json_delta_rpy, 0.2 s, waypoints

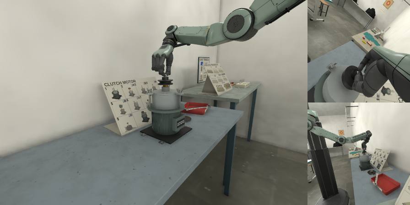R 235 623 288, -10 1 -99, -98 14 10, 5, tips 22 38 129, 24 71 131, 8 52 89, -13 48 80. Base. Camera -434 366 337, 88 42 -24, 42 -91 -4

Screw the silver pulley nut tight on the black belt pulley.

{"arm": {"position": {"x": -0.6, "y": 0.1, "z": -0.1}, "grip": 0.05, "thumb": {"thumb_x": 0.1, "thumb_y": -2.3, "thumb_z": -0.2}, "index": {"index_x": 0.0, "index_y": -2.0, "index_z": 0.0}, "middle": {"middle_x": 0.0, "middle_y": 0.1, "middle_z": 0.2}, "ring": {"ring_x": 0.0, "ring_y": 0.0, "ring_z": 0.1}}}
